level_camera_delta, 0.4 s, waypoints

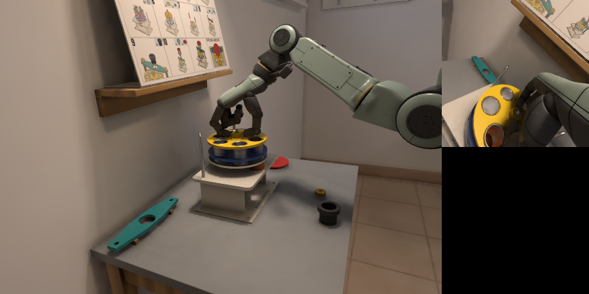R 28 223 726, -3 100 1, -99 -3 10, 17, tips 23 30 128, 23 80 131, 8 54 78, -14 51 69. Camera 397, -2 32 95, 100 6 0

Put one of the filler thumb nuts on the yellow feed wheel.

R500489500500500500499t500501500i500502500m500498512r500498510
